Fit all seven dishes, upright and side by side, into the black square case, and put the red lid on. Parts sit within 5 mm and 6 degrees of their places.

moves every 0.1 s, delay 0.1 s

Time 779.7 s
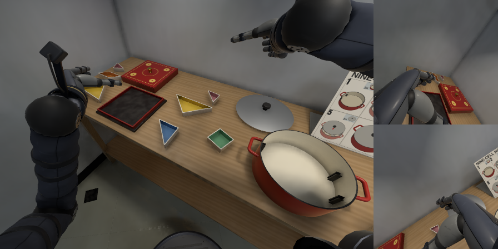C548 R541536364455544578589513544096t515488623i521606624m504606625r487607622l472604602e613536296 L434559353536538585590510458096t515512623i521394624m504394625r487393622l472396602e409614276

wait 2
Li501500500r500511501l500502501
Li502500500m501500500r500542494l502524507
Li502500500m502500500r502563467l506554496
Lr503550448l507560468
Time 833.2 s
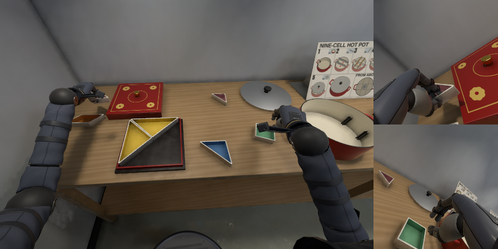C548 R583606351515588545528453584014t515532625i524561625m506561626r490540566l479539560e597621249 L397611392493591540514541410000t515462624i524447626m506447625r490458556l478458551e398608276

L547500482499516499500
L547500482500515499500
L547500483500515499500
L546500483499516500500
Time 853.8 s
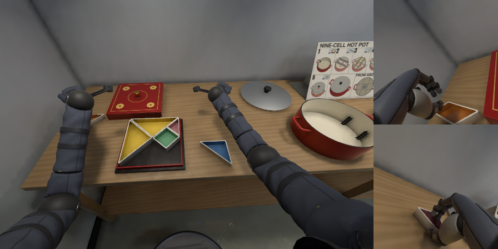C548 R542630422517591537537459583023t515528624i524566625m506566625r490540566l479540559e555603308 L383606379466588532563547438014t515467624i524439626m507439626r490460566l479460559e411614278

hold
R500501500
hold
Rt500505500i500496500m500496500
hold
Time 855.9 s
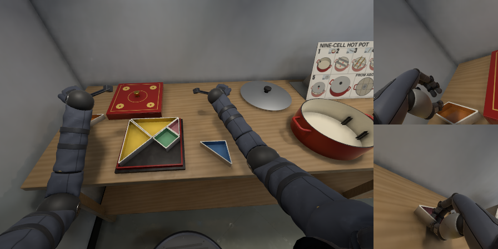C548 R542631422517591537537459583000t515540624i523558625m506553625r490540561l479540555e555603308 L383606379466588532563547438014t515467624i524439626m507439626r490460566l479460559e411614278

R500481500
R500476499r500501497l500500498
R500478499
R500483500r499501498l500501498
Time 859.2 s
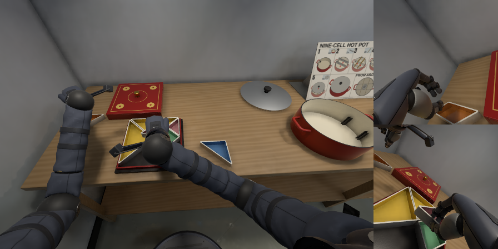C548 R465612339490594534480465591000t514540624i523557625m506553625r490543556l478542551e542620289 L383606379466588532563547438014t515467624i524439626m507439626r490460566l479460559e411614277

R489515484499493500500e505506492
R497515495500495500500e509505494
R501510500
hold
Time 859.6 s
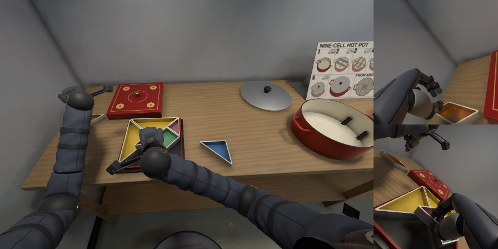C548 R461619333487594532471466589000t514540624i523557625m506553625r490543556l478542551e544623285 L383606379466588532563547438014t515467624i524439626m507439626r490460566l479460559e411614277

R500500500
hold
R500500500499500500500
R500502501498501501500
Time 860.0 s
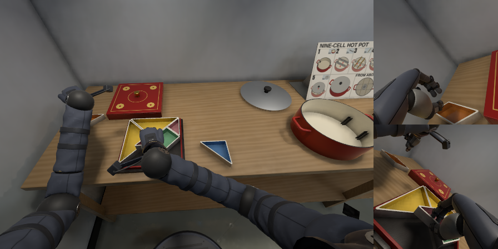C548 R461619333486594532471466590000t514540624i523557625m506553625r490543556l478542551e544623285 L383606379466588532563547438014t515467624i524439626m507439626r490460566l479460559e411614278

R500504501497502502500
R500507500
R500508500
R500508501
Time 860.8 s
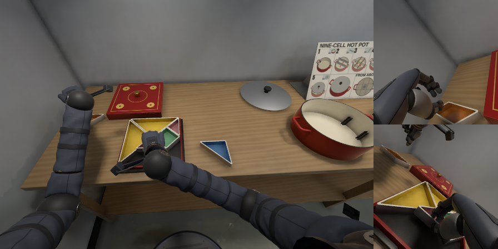C548 R461625334486595529474468591000t514540624i523557625m506553625r490543556l478542551e545624283 L383606379466588532563547438014t515467624i524439626m507439626r490460566l479460559e411614278

R500509500
R500507502
R500504503
R500502502
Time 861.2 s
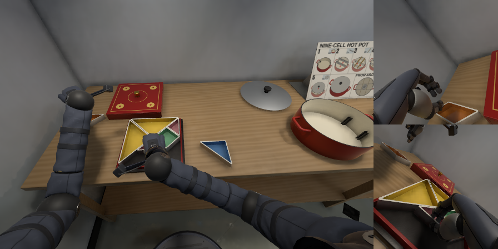C548 R460629335485595529474468591000t514540624i523557625m506553625r490543556l478542551e546625281 L383606379466588532563547438014t515467624i524439626m507439626r490460566l479460559e411614278

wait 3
Rt500504499i500498499m500498499
Rt500501500i500499500m500499500
Rt500499500i500502500m500502500
Rt500497500i500503500m500503500
Rt500496500i500504500m500504500
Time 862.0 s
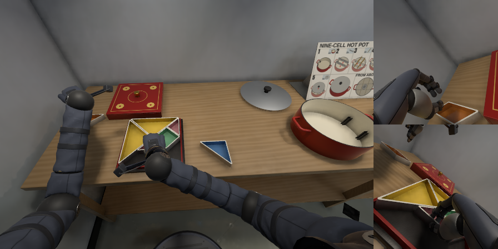C548 R461629335485595529474468591003t515538624i523559625m506554625r490543556l478542551e546625281 L383606379466588532563547438014t515467624i524439626m507439626r490460566l479460559e411614278

Rm500503500
Rt500497500i500500501m500504500r500499504l500498502
Ri500499500m500504500l501498503
R500496500r500498507l501498506
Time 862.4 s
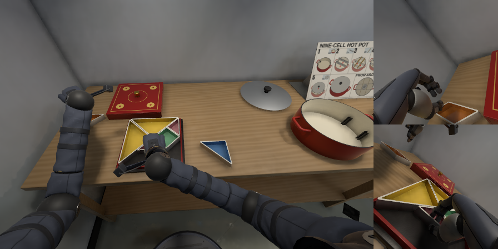C548 R460629335485595529474468591011t514534624i523562626m506559625r490542558l478541552e546625281 L383606379466588532563547438014t515467624i524439626m507439626r490460566l479460559e411614278

R500488500t501499500
R500479500r500501503e494494510
R500472500r500500502l500500502
R500472500r500500502l500500502
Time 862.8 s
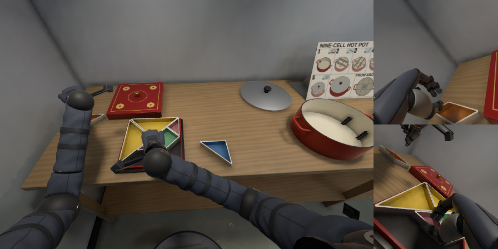C548 R460623335485595529474468591013t515533624i523561625m506561625r490541563l479539558e545624283 L383606379466588532563547438014t515467624i524439626m507439626r490460566l479460559e411614278

R500478500
R500486500r500499501
Rr500499501
hold
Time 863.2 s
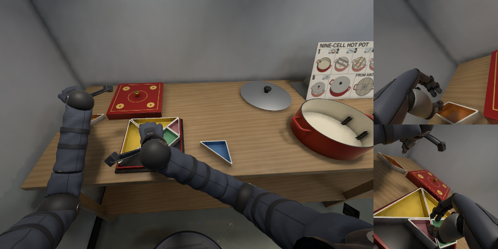C548 R461614335485595529474468591013t515533624i523561625m506561625r490540565l479539559e541621287 L383606379466588532563547438014t515467624i524439626m507439626r490460566l479460559e411614278

hold
R507493500500497500500 L500508500t500501501i500499500m500499500
R516485501500494500500 L500518500
R526477503501490500500 L500527500t500501500e500507490
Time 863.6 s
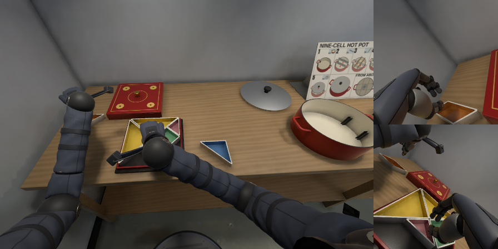C548 R463612335484595528471468590013t515533624i523561625m506561625r490540566l479539559e542621287 L383609379466588532563547438015t515468625i524438625m507438626r490460566l479460559e411614277

R532473506502487500500e540487521 L500531500e500507489
R536474514502484500500e551481524 L500528500e501507491
R538478523502482500500e550484515 L501519500
R536485530502481501500 L501510500
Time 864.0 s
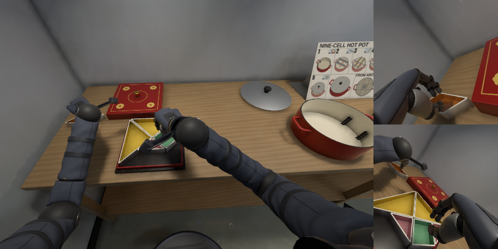C548 R477601340479594527452466581013t515533624i523561625m506561625r490540566l479539559e558616295 L383621379466588532563547438016t515468624i524438626m507438626r490460566l479460559e411618273

R533491534502481501500
R530495536502482501500
R530498535501482502500
R535500528501482502500
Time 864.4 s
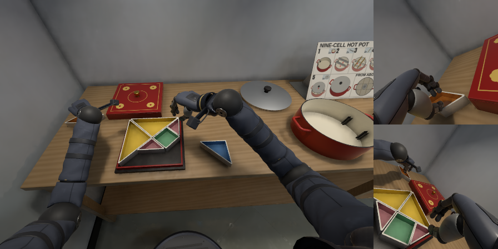C548 R491597354471593523432463563013t515533624i523561625m506561625r490540566l479539559e578608297 L383622379466588532563547438016t515468624i524438626m507438626r490460566l479460559e411618272

R539500516502482502500
R539500497502482503500
R537500479502482503500
R534501469501481502500e528498475
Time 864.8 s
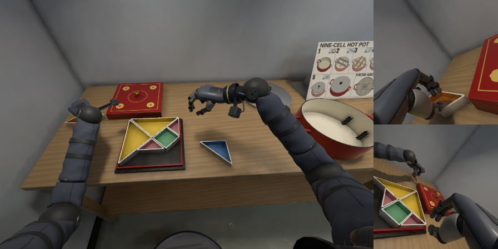C548 R509597356461591516417458538013t515533624i523561625m506561625r490540566l479539559e597601291 L383622379466588532563547438016t515468624i524438626m507438626r490460566l479460559e411618272

R532502465501481501500
R534506466501481502500
R538509470500481502500
R541512480500483501500
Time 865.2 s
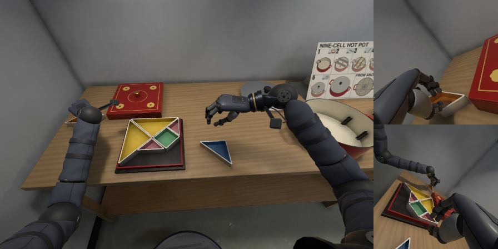C548 R523599343456589508412455516013t515533624i523561625m506561625r490540566l479539559e606601282 L383622379466588532563547438016t515468624i524438626m507438626r490460566l479460559e412618272

R540515490500485501500
R531514496499488501500
R522511500499492501500
R511507500499495500500
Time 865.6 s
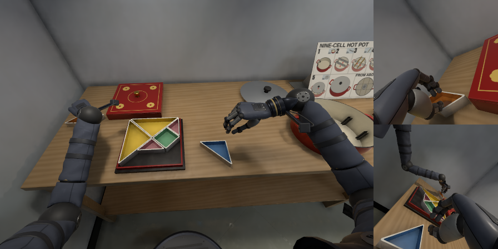C548 R539604339453588499412453497013t515533624i523561625m506561625r490540566l479539559e611599275 L383622379466588532563547438016t515468624i524438626m507438626r490460566l479460559e411618272

R503503499499498499500
hold
hold
L500508500
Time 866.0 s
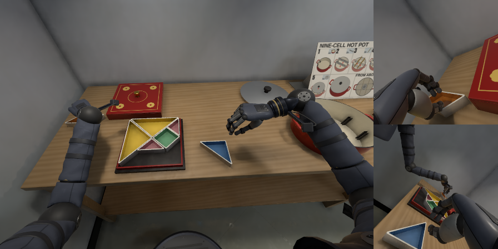C548 R540605339453588498412453496013t515533624i523561625m506561625r490540566l479539559e611599276 L383622379466588532563547438016t515468624i524438626m507438626r490460566l479460559e412618272

L500516500
L500520500500499499500
L500519500
L500514500
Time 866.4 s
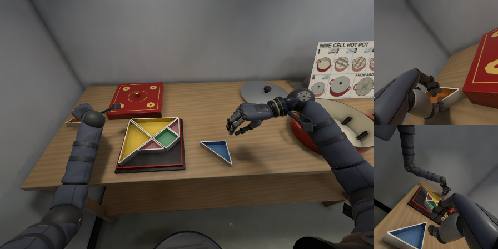C548 R540605339453588498412453496013t515533624i523561625m506561625r490540566l479539559e611599276 L383630379466589532564546439016t515468624i524438626m507438626r490460566l479460559e413620270

L500510500
hold
hold
hold
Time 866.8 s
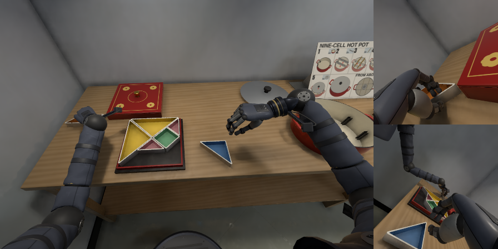C548 R540605339453588498412453496013t515533624i523561625m506561625r490540566l479539559e611599276 L383633379466589532564546439016t515468624i524438626m507438626r490460566l479460559e413620270

Lt500495500i500506500m500506500
hold
Lt500495500i500506500m500506500
Lt500496500i499506500m500506500
Lt500496500i499506500m500506500
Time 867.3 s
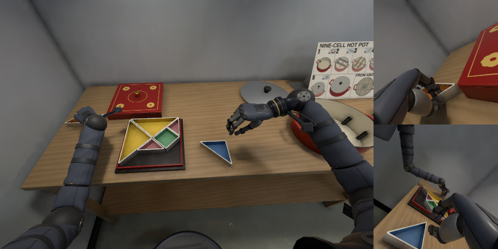C548 R540605339453588498412453496013t515533624i523561625m506561625r490540566l479539559e611599276 L383633379466589532564546439005t515464624i524444626m507444626r490460566l479460559e413620270

Lt500498499i499502499m500502499
L500501499t501491497i499505498m499504497r500500498l500500499
Lt502485494i498507496m499506495r500500497l500500497
L500498500t502483493i498508496m499508495r500500497
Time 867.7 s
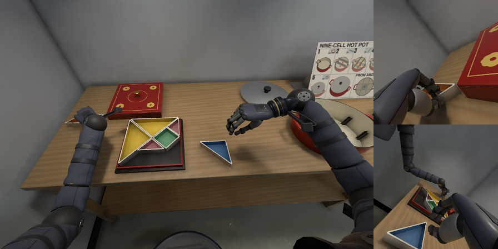C548 R540605339453588498412453496013t515533624i523561625m506561625r490540566l479539559e611599276 L383633379466589532564546439000t515462624i524447626m506446625r490460564l479460558e413620270

L500495500i498508497m499509496r500500497l501500498
L500490500t502485494r500500497l501499498
L500485500t501485495r500500497l501499498
L500480500r500500497l500500498
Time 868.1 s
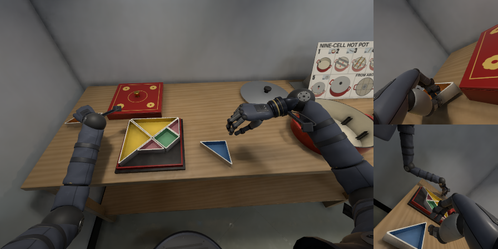C548 R540605339453588498412453496013t515533624i523561625m506561625r490540566l479539559e611599276 L383629379467589532564546439000t515461624i523447626m506447626r490460561l479460555e413620270

L500476500r500500497l500500498
L500477500
L500483500t501484494r500499498l500499498
L500489500
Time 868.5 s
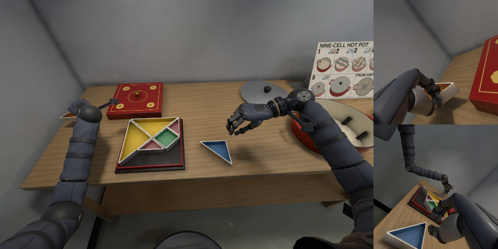C548 R540605339453588498412453496013t515533624i523561625m506561625r490540566l479539559e611599276 L383621379467589532564546439000t515461624i523447626m506447626r490460558l479460553e412618273

hold
L500498499r499499499l500499499
hold
hold
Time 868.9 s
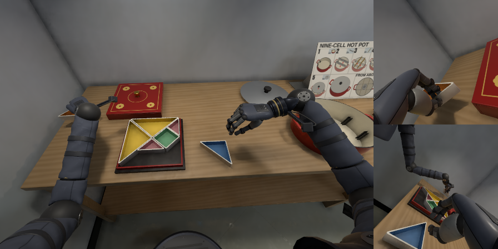C548 R540605339453588498412453496013t515533624i523561625m506561625r490540566l479539559e611599276 L383619379467589532564546439000t515461624i523447626m506447626r490459556l478458551e412618273

L500493500r500498499
L502486498e496497503
L511483493500500501500e498500500
L522486486
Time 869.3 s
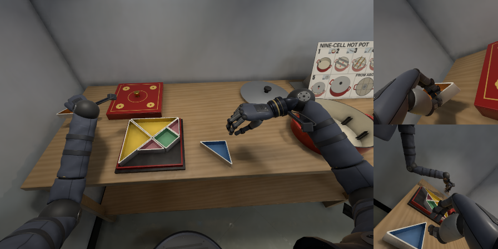C548 R540605339453588497412453496013t515533624i523561625m506561625r490540566l479539559e611599276 L385614378466589532564547439000t515461624i523447626m506447626r490457556l478458551e412617274

L531491480
L537495476499500501500
L540497474
L541499472
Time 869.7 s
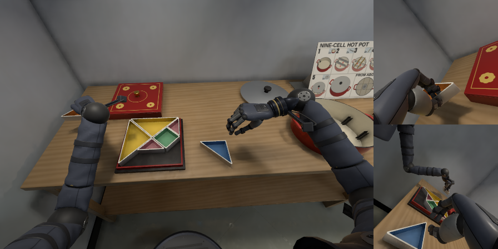C548 R540605339453588497412453496013t515533624i523561625m506561625r490540566l479539559e611599276 L401611368465588532563547439000t515461624i523447626m506447626r490457556l478458551e418622269

L542499472499500500500e509508489
L542500472498500501500e502504492
L541500473e508505493
L542501473e517507494
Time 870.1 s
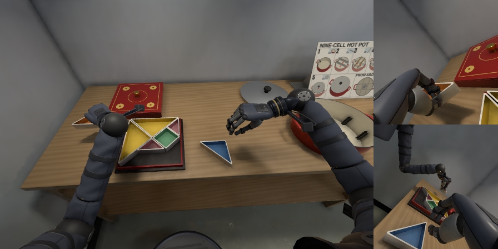C548 R540605339453588498412453496013t515533624i523561625m506561625r490540566l479539559e611599276 L417611357465588531563547438000t515461624i523447626m506447626r490457556l478458551e420625266

L542500472499499500500t500485494e521507494
L543500472498499501500
L543499473e529507492
L542500473e531507490
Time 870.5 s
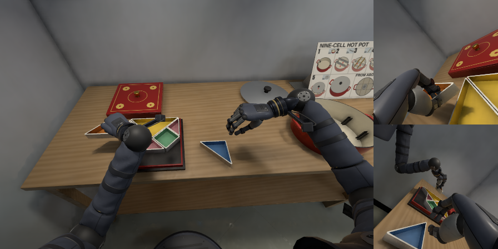C548 R540605339453588498412453496013t515533624i523561625m506561625r490540566l479539559e611599276 L438611343464589529563546438000t515461624i523447626m506447626r490457556l478458551e432629262

L542500472499500500500e528505492
L542501472498500501500
L540502474e520501497
L538504476
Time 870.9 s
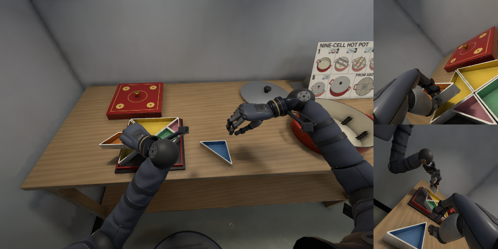C548 R540605339453588497412453496013t515533624i523561625m506561625r490540566l479539559e611599276 L454612332463589528563546437000t515461624i523447626m506447626r490457556l478458551e441630259

L531508480
L524512484499500500500
L514515491
L504515497499500501500
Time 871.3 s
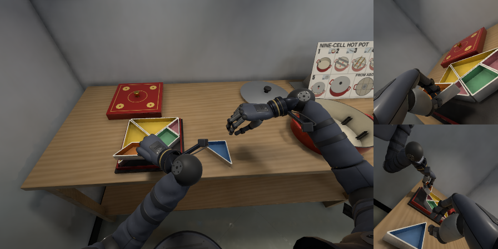C548 R540605339453588498412453496013t515533624i523561625m506561625r490540566l479539559e611599276 L466617324463589527563546437000t515461624i523447626m506447626r490457556l478458551e448631254

L500509500e495501498
hold
hold
hold
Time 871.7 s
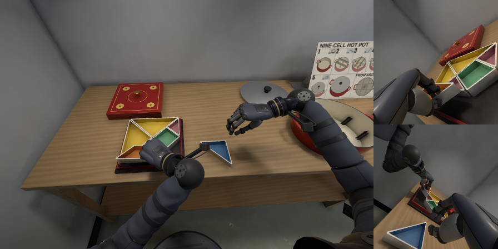C548 R540605339453588498412453496013t515533624i523561625m506561625r490540566l479539559e611599276 L466619324462589527562546436000t515461624i523447626m506447626r490457556l478458551e447632253

L500502500501498500500
L499505500501497500500
L499507500
L500508500500499500500e496501499
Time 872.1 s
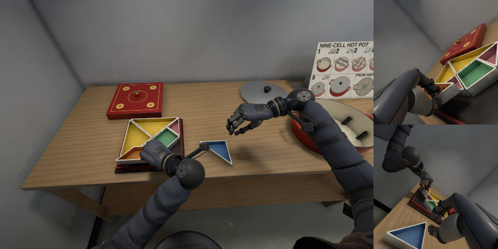C548 R540605339453588498412453496013t515533624i523561625m506561625r490540566l479539559e611599276 L466621324462589526564546439000t515461624i523447626m506447626r490457556l478458551e447632252

L499508502e494500502
L498507504e493500503
L499508503e495501500
L500510500e496501496
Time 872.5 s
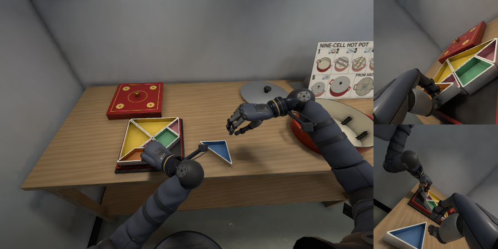C548 R540605339453588498412453496013t515533624i523561625m506561625r490540566l479539559e611599276 L466625325462589526565546439000t515461624i523447626m506447626r490457556l478458551e445632253

L500509499
L500508500t499485495m500509495
L500507500
L500505500
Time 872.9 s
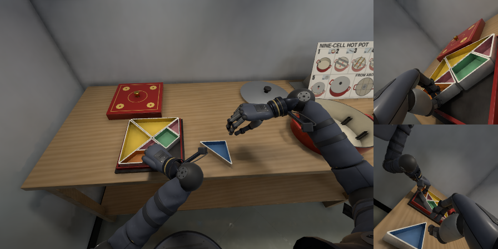C548 R540605339453588498412453496013t515533624i523561625m506561625r490540566l479539559e611599276 L466629325462589526565546439000t514461624i523447626m507447626r490457556l478458551e444632251

hold
hold
hold
hold
L500500499500499500500t500488496i499506498m499507497
